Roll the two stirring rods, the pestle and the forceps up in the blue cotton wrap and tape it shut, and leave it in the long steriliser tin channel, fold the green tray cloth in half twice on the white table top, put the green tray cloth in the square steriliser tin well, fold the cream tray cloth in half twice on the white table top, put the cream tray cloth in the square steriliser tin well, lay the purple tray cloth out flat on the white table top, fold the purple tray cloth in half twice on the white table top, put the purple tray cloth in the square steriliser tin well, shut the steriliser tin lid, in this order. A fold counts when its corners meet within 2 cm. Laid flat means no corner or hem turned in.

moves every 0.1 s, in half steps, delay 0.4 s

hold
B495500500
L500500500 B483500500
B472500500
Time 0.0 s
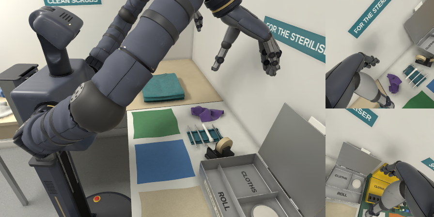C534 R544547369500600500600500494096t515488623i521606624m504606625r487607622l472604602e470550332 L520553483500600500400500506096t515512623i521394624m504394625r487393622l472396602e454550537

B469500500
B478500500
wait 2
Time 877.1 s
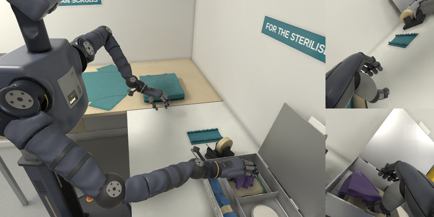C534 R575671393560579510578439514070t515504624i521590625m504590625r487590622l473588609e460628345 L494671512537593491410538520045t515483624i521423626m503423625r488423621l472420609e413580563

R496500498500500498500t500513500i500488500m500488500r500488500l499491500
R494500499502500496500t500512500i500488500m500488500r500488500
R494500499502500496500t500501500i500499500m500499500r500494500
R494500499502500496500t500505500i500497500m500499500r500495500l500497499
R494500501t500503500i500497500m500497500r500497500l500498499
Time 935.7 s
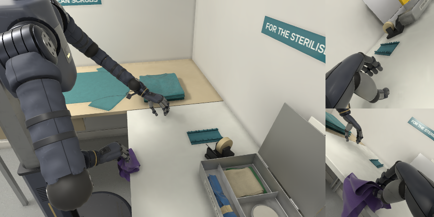C534 R454670416544584532568446549001t515534625i522551626m504550626r487547622l472549609e447600327 L493673501534593484416537540045t515483624i521423626m503423625r488423621l472420609e396595545

R492512497500506498500
R494510499500506500500
R496506498500504500500
R498502498500502500500
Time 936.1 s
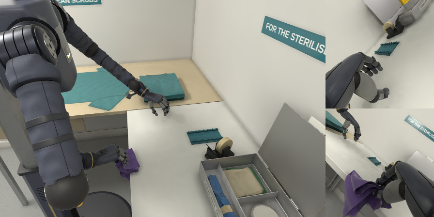C534 R452673415547583530570444545001t515534625i522551626m503550626r487547622l472549609e443603329 L493674501534593484416537540045t515483624i521423626m503423625r488423621l472420609e396595545

hold
hold
hold
hold
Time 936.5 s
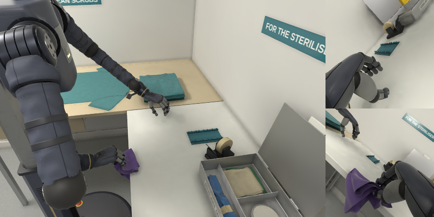C534 R451675414549583528571444542001t515534625i522551626m503550626r487547622l472549609e441605330 L493674501534593484416537540045t515483624i521423626m503423625r488423621l472420609e396595545

Lt515492501i500490500m500496501r500499500
Lt540474494i502469496m500479503r499488501l499497499
Lt552452478i504446481m500456498r497464497l496488497
Lt538437461i505450476m501440485r496445485l492472489
Lt502435454i503468479m501452480r496452480l490464480
Li502485487r498474485l493474484
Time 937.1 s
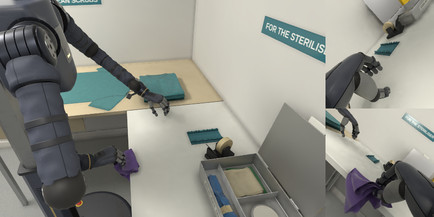C534 R450675414549583528572444541001t515534625i522551626m503550626r487547622l472549609e441605330 L493674501534593484416537540046t523480625i521417626m503420626r488422622l472420609e396595545

Lt490481486i500495495m500489491r499490492
Lt496499500i497508508m500501500r500496496l499495495
Lt498515510i491538525m499538517r501519511l500505504
Lt488529513i491572528m500587505r504571513l505540515
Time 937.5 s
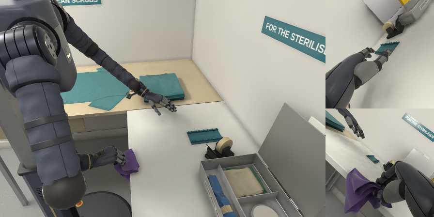C534 R451675414549583528572444541001t515534625i522551626m503550626r487547622l472549609e441605330 L493673501534593484416537540034t568409583i526362602m504357612r483365607l463388595e396595545

Lt476541508i495582514m502594469r507596479l514574497
Lt468544495i499555502m503562450r506575454l515571468
Lt475530493i500523497r504531453l505540457
Lt486517494i500504499l504510472
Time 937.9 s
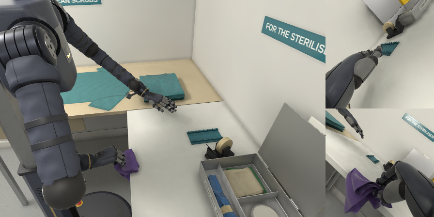C534 R451675414549583528572444541001t515534625i522551626m503550626r487547622l472549609e441605330 L493674501534593484416537540013t557406583i520381617m504375621r483371610l461384592e396595545

Lt494506499i500502499m500501496r500500492l504500493
L498500498t498502499i501505499l502500497
R498500502 L495498486500502500500
L491496473500504500500i501503499
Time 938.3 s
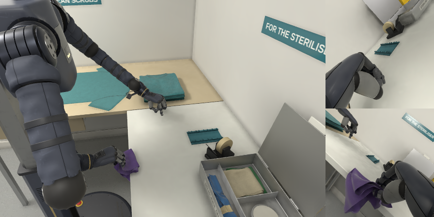C534 R451675414549583528572444541001t515534625i522551626m503550626r487547622l472549609e441605330 L493673501534593484416537540000t525452582i516447626m506456576r490460571l476462565e396595545

R498502502500502500500 L485494453500508500500i500501500
L478492438500510502500
R498502502500502500500 L474492426500512502500
R498504502500504500500 L474492422500512502500
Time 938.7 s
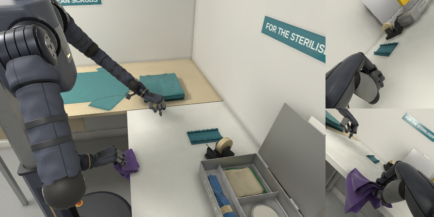C534 R450675415549583528572444541001t515534625i522551626m503550626r487547622l472549609e441605331 L492673499534593484416537540000t522455581i517451625m506456574r490460567l478461560e396595545

R496504502 L474490420500512502500
R496502502502502498500 L472490420502514502500e528498495
R496502504502502498500 L472492420502514502500e531500493
R496504504500502500500 L472492420500512502500e529504489
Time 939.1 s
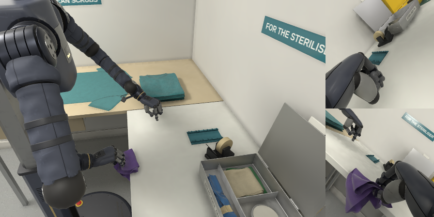C534 R450675415549583527572444540001t515534625i522551626m503550626r487547622l472549609e440606331 L487672485531593482420536547000t521455581i517452625m506456574r490460567l478461560e397595545

R498504502500504500500 L472494422500512502500e529508485
R498502502 L472494426500510500500e524510481
R498502502500502500500 L473500432500508500500e516516478
R498502504500502500500 L474504438
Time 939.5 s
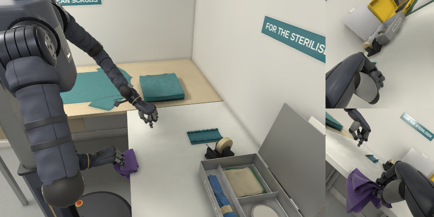C534 R449676416550582527573443538001t515534625i522551626m503550626r487547622l472549609e439608333 L481670467528594480424535555000t521455581i517452625m506456574r490460567l478461560e403595544

R496502504500502500500 L472508445
R496502502500502500500 L475508448
R496504502500504500500 L477508452
L477510452
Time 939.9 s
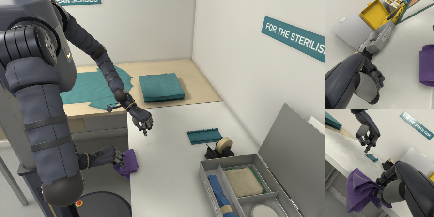C534 R449677416551582526573443537001t515534625i522551626m503550626r487547622l472549609e438608334 L474669451527594478428534560000t521455581i517452625m506456574r490460567l478461560e408597540

R498502502500502500500 L475510450
R496502502 L475510452
R496502504500502498500 L480514458
R498502502 L482518466e499516474
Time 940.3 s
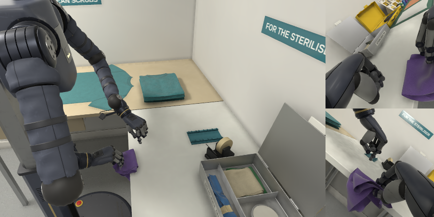C534 R448677417551582525574443535001t515534625i522551626m503550626r487547622l472549609e437610335 L469671440527594478428534560000t521455581i517452625m506456574r490460567l478461560e407603533

R498502502500502500500 L488518477e500512480
R498502502 L495520488e494510484
L497520494e493510487
R500502502500502500500 L497516494e493508489
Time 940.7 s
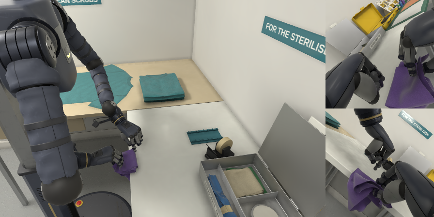C534 R448678418552582524574442534001t515534625i522551626m503550626r487547622l472549609e436611336 L464674430527594478428534560000t521455581i517452625m506456574r490460567l478461560e404609526

L498510496e495504492
Le500502498
L500500500
hold
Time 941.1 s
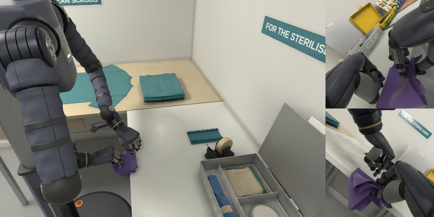C534 R448678418552582524575442534001t515534625i522551626m503550626r487547622l472549609e435611337 L462678427527594478428534560000t521455581i517452625m506456574r490460567l478461560e404611522

R500498500
hold
hold
hold
hold
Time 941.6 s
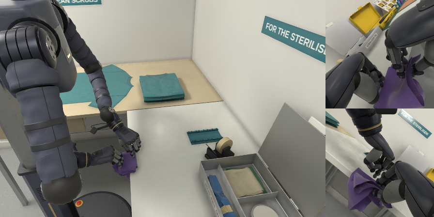C534 R448678418553582523575442533001t515534625i522551626m503550626r487547622l472549609e435611337 L462679427527594478428534560000t521455581i517452625m506456574r490460567l478461560e403612521

L500506500
L498512500
L498514498
L498514498
L498514498
L498512498
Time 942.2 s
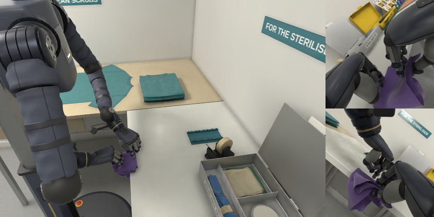C534 R448678418553582523575442533001t515534625i522551626m503550626r487547622l472549609e435611337 L462680427527594478428534560000t521455581i517452625m506456574r490460567l478461560e403612521

hold
L498502500
hold
hold
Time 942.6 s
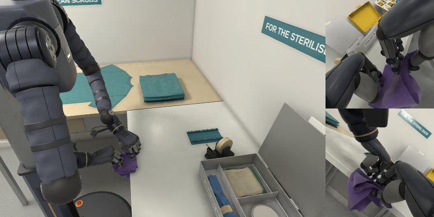C534 R448678418553582523575442533001t515534625i522551626m503550626r487547622l472549609e435611337 L462683426527594478428534560000t521455581i517452625m506456574r490460567l478461560e401614519

hold
R504502502 L508500503
R508504503 L515500505
R513504505 L517500504
R513502505500502500500 L519500506
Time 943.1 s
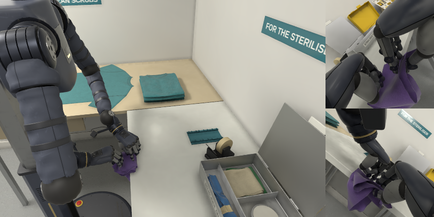C534 R448678418553582523575442533001t515534625i522551626m503550626r487547622l472549609e435611337 L461684426527594478428534560000t521455581i517452625m506456574r490460567l478461560e401614519

R510502503 L519500506
R510504503 L517500506
R510504503 L517500504
R508502503500502500500 L515500505
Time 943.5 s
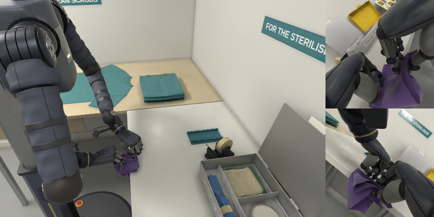C534 R450679419553582523575442533001t515534625i522551626m503550626r487547622l472549609e436611338 L464684427526594478428534560000t521455581i517452625m506456574r490460567l478461560e402614519

R504502502 L508500503
hold
L500500500
hold
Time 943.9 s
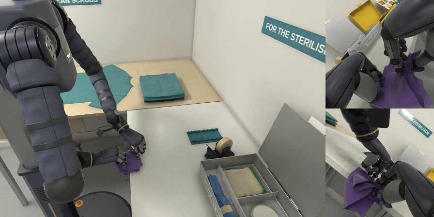C534 R452680419553582523575442532001t515534625i522551626m503550626r487547622l472549609e436612338 L468684428527594478428534560000t521455581i517452625m506456574r490460567l478461560e405613519

hold
hold
hold
hold
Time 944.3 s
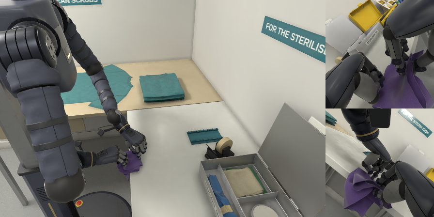C534 R452680420553582522575442532001t515534625i522551626m503550626r487547622l472549609e436612339 L469684429527594478428534560000t521455581i517452625m506456574r490460567l478461560e405613519

hold
hold
L500492500
L498482500
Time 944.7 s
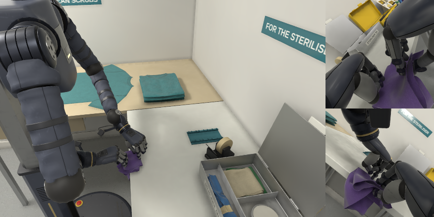C534 R452680419553582522575442532001t515534625i522551626m503550626r487547622l472549609e436612339 L469684429527594478428534560000t521455581i517452625m506456574r490460567l478461560e405613519

L496478498
L491482495
L485490491
L483496490
